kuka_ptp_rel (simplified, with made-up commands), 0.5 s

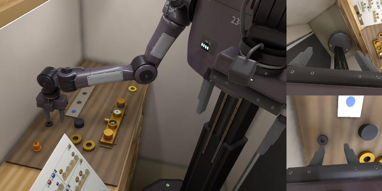R joints 18 6 21 67 19 -86 86, 502 -414 64, 0 0 -100, -81 59 0, 48. L joints 166 48 -132 126 -83 48 164, 352 229 532, 0 0 -100, 19 -98 0, 110. Torso joints 936. Base. Camera 669 379 809, -49 -62 -61, -83 54 11

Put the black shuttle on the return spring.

R: PTP_REL {A1 5.71, A2 1.99, A3 3.08, A4 -10.70, A5 -0.16, A6 5.12, A7 1.57}
L: PTP_REL {A1 0.32, A2 0.29, A3 0.07, A4 0.35, A5 -0.18, A6 0.09, A7 0.08}
